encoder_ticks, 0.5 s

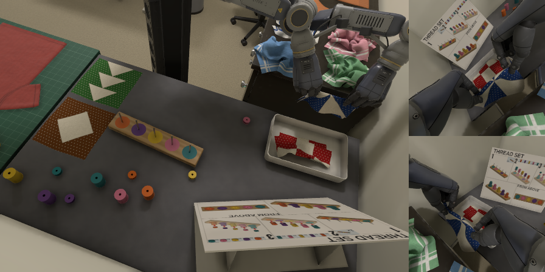R joints 94 -58 -118 48 -74 -53 87, 433 312 156, 10 46 -88, 93 -36 -8, 0, tips 15 40 125, 17 53 126, 6 45 62, -10 44 55, -22 42 51. L joints 37 41 -1 63 34 -103 -76, 501 396 157, -11 2 -99, -64 77 8, 0, tips 14 -39 126, 17 -52 126, 7 -45 62, -10 -43 56, -22 -42 51. Torso joints 717. Base. Camera 758 -247 740, -43 25 -87, 37 93 9
3113,1393,701,2592,1203,1447,3038,0,15,40,125,17,53,126,6,45,62,-10,44,55,-22,42,51,2464,2518,2039,2766,2434,876,1178,0,14,-39,126,17,-52,126,7,-45,62,-10,-43,56,-22,-42,51,717,0,0,2048

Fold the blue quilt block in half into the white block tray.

3114,1393,702,2590,1204,1448,3037,0,16,57,119,20,35,119,6,45,63,-10,43,55,-22,42,51,2463,2517,2039,2768,2434,877,1179,0,19,-77,107,24,-18,106,7,-45,63,-10,-42,56,-21,-41,51,717,0,0,2048
